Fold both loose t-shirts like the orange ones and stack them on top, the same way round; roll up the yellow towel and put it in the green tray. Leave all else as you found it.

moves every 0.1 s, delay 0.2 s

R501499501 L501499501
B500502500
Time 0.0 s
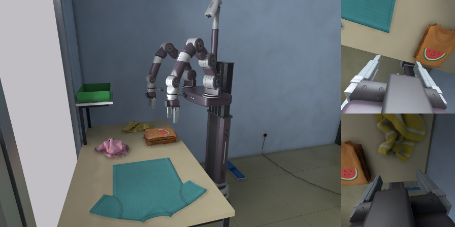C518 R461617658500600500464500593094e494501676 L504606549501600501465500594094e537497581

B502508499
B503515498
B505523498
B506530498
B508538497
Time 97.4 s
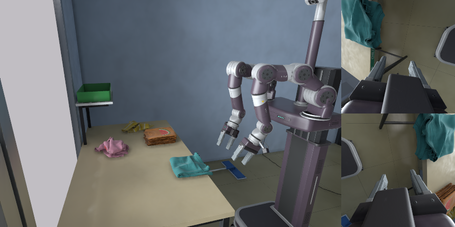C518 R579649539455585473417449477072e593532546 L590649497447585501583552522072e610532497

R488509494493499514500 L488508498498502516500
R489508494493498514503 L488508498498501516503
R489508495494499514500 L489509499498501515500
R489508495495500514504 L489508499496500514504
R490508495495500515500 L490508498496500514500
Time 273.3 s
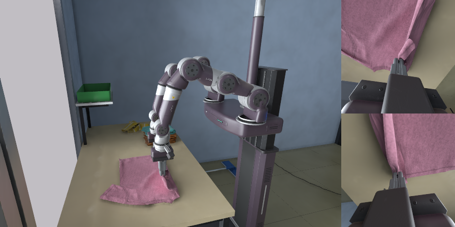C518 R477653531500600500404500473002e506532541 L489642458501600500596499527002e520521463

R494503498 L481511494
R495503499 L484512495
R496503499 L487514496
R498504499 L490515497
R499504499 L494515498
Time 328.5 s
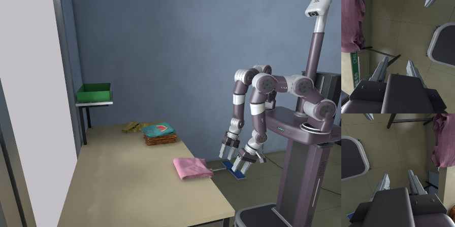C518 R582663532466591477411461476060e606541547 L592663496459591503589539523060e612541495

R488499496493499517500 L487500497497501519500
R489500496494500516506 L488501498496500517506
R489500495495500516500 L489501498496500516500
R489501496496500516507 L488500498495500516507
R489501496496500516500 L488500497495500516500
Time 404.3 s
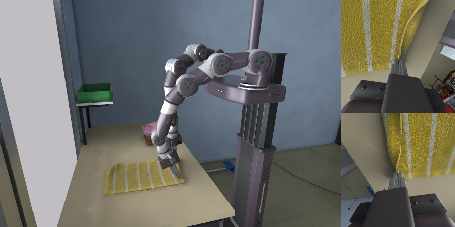C518 R504651517509599508403510479003e508525519 L508654474538592506590461519003e518540472

R487503497504500492500 L495500499499500502500
R487505497502500492500 L495501499499500502500
R489506497500500493500 L494501499499500502500
R490506498499501494500 L495501499500500502500
R492504499499501496500 L496501499500500502500
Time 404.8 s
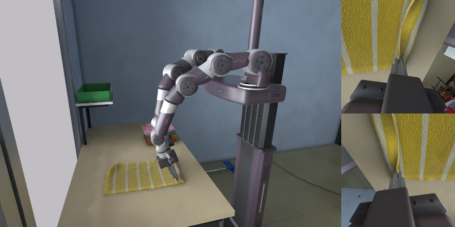C518 R497653515524596514406527481003e505532522 L505654473535594505592465520003e518539472

R495503499499500497510 L497501500500500502510
R497502499500500498507 L498500500500500501507
R499501500500500499505 L500500500500500500510
L500500500
R499500500500500501500 L499499500499500500508
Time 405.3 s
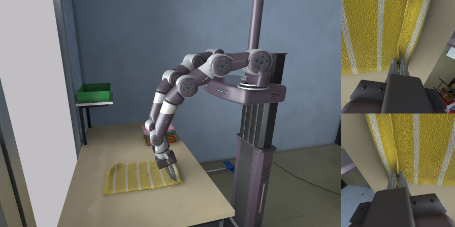C518 R493655515531594513408533481009e504540525 L503655473532595505593467520009e518540472

R495499499500500502500 L495498500499500501500
R492498498500500502500 L492497500499500502500
R490497497500500503500 L491497500499501503500
R491496497500500505510 L491496500499501505509
R494494498500499506500 L495495501498500506500
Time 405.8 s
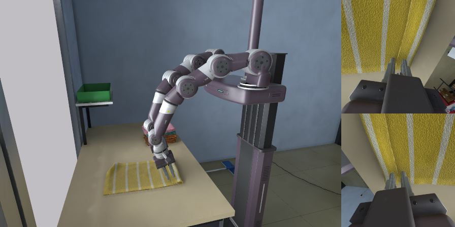C518 R490655514528595513407530481018e503540526 L500655472530595503593470519019e518540473

R500493500500499507509 L499494502498500506507
R502491500498500508500 L502491503498500507500
R503490500496501508507 L503489503499500509508
R505488500494501509500 L504488503500500510500
R507486501493500510508 L506486504499500511507
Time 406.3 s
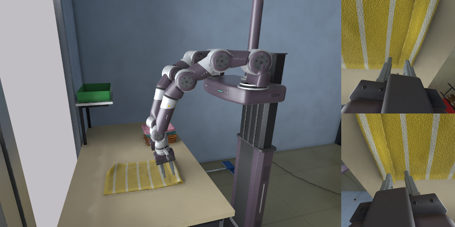C518 R488652513517598511404519480043e503533523 L498652473519598500596481520043e517534474

R509484502492500511500 L508484505499500513500
R510485502492500511500 L510484505500500513500
R507490502495500507500 L508490503500500508500
hold
hold
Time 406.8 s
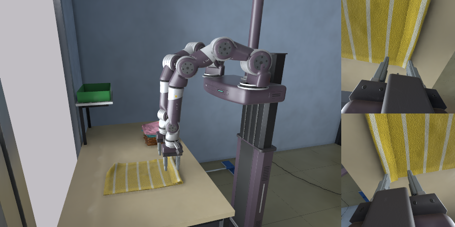C518 R492644514497600498402496480050e505518522 L502644475496600500598504520050e518519475

R500500500
R501499500500500500500
hold
R503501501500500500507 L503500501500500500507
R509511502 L506510502
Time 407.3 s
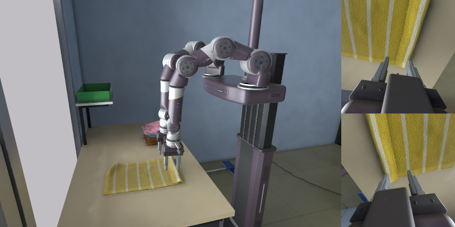C518 R492644513497600498402496480050e505518522 L502645475497600500598503520050e518519475

R515520502500500500512 L510520502500500500507e510522501
R515522501 L510522502
R512519501 L508519502
R507515501 L505515502
R503513501 L503512501
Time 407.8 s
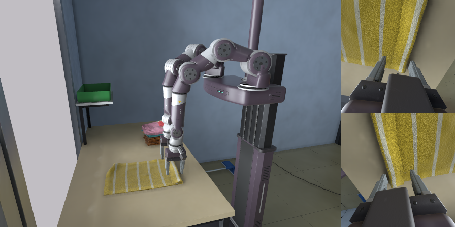C518 R497653514497600498402497480064e507525521 L505653476497600500598503520064e521526476

R501511501 L502511501e506513500
R502509501 L502509500
R501506500 L501506500
R501503500 L500503501e505506500
L501502501
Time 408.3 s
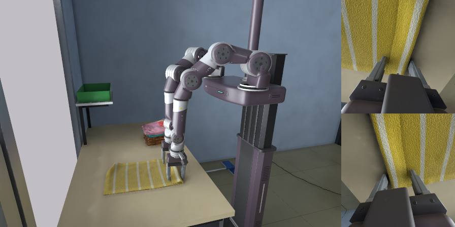C518 R498659514497600498402497480064e508532521 L507659476497600500598503520064e523534476

hold
hold
R500499500500500500497 L501499500500500500497
R501498500500500500491 L501498500500500500491
L502499501
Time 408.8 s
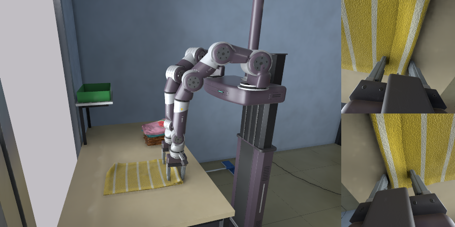C518 R498660514497600498402496480064e508533521 L506660476496600500598504520063e524535476

R502498501500500500494 L502499501500500500494
R503499501 L503499501
R504499501500500500493 L504499501500500499493
R504499501 L505499501
R504499501500500500493 L505499501500500500493
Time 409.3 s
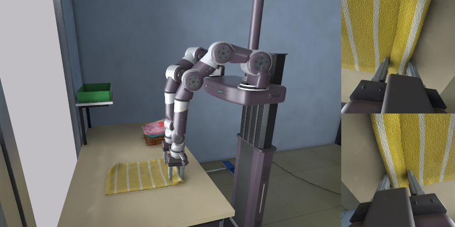C518 R499660514497600498402497480042e508533521 L507660476496600500598504520042e524534476

R504499501 L505499501e504501501
R504499501500500500493e500500500 L505500501500500500493e506502501
R504499501 L503500501e504501501
L502499501
hold
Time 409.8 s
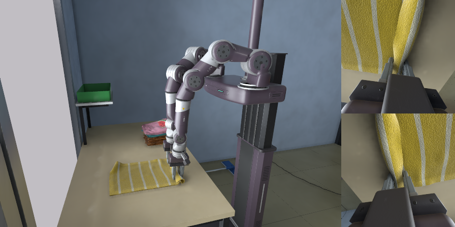C518 R501659515497600498402497480028e509533520 L509660476496600500598504520028e526534477

hold
hold
L499500500500500500505
L497500500500500500511
L497499500
L497499499500500500505
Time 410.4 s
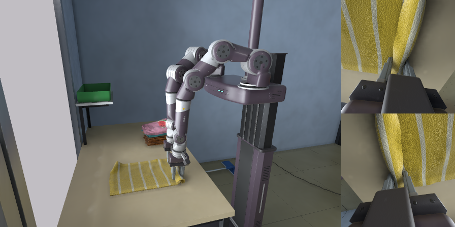C518 R501659515497600498402497480028e509533520 L509660477496600500598503520039e526534477

L497500499
L498500500500500500506
hold
hold
hold
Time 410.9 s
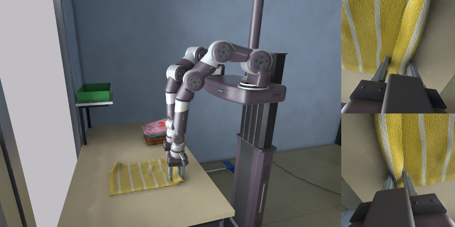C518 R501659515497600498402497480028e509533520 L507660476496600500598503520050e526535476

L500499500
hold
L500498500500500500495
L501498501
hold
L501499501500500500497
L501499500
hold
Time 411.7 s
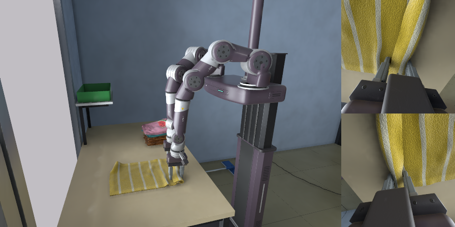C518 R501659515497600498402497480028e509533520 L507659476497600500598503520042e526534476

L501499500500500500497
L502499501
L503499501500500500495
L504499501
L504499501500500500494
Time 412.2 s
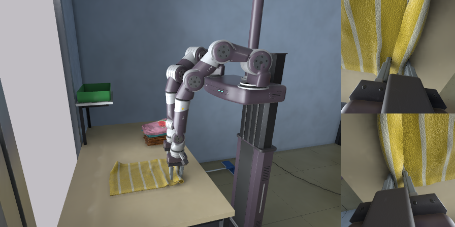C518 R501659515497600498402497480028e509533520 L507659476497600500598503520039e526534476

L505499501
L505499501
hold
L502500501
hold
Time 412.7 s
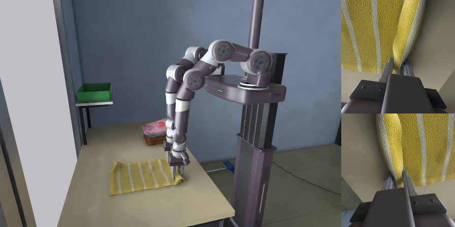C518 R501659515497600498402497480028e509533520 L509659476497600500598503520028e526534476

hold
L498499500500500501506
L496500499500500501512
L496500499
L497500500500500500506
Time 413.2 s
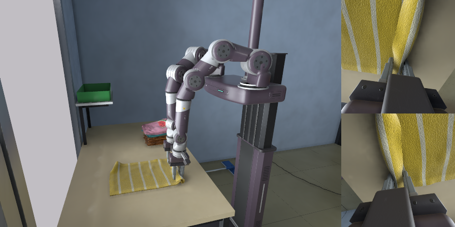C518 R501659515497600498402497480028e509533520 L509659477496600500598503520030e526534477

L497500500
L498500500500500500506
hold
L500499500
hold
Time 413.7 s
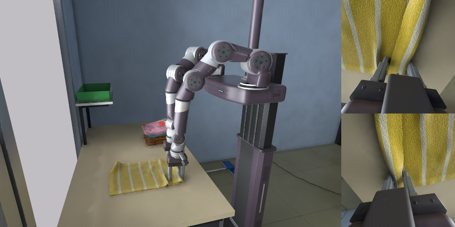C518 R501659515497600498402497480028e509533520 L507660476496600501598504520052e526535476

hold
L500498500
L500496500
hold
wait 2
L501499501499500500494
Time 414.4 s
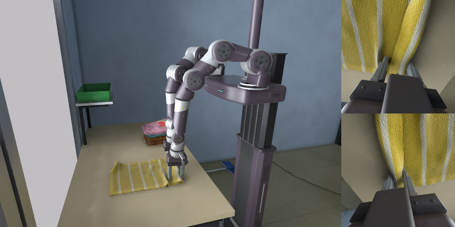C518 R501659515497600498402497480028e509533520 L506659476496600501598504520052e526534476

hold
hold
L502500500
hold
hold
